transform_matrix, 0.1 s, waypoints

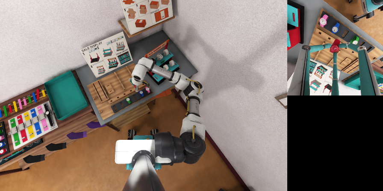R 500 50 173, 16 12 -98, -51 86 2, 30, tips 0 -22 199, 18 10 199, -18 10 199. Base. Camera 36 -5 1155, 36 0 -93, -2 -100 0
matrix: -0.843 -0.515 0.157 0.500 -0.501 0.857 0.119 0.050 -0.196 0.022 -0.980 0.173; gripper: 0.030; thumb: 0.000 -0.022 0.199; index: 0.018 0.010 0.199; middle: -0.018 0.010 0.199
base: 0.000 0.000 0.000

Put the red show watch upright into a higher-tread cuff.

matrix: -0.830 -0.520 0.203 0.533 -0.498 0.854 0.149 0.009 -0.250 0.022 -0.968 0.185; gripper: 0.015; thumb: 0.000 -0.011 0.196; index: 0.007 0.002 0.195; middle: -0.009 0.001 0.195
